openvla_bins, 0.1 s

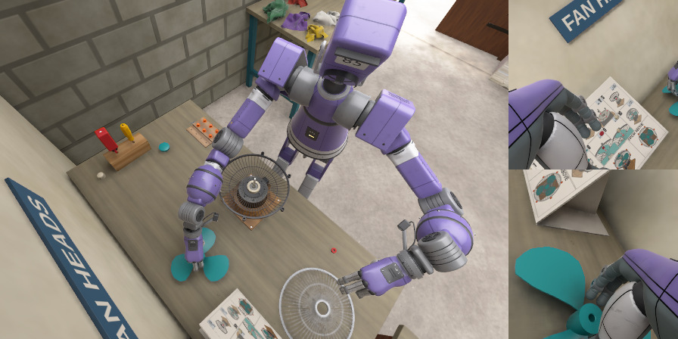R -212 339 947, -8 50 86, 4 86 -50, 48, tips 15 15 124, 24 78 126, 6 78 125, -10 40 66. L 257 296 640, -35 57 75, 85 -14 50, 46, tips 15 -16 124, 24 -77 126, 6 -77 126, -10 -40 66. Base. Camera 1040, 8 -50 -86

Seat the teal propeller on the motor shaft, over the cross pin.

128 128 128 128 128 128 128 128 128 128 128 128 128 128 128 128 128 128 128 128 128 128 128 128 128 122 128 128 128 128 128 128 128 128 128 128 128 128 128 128 128
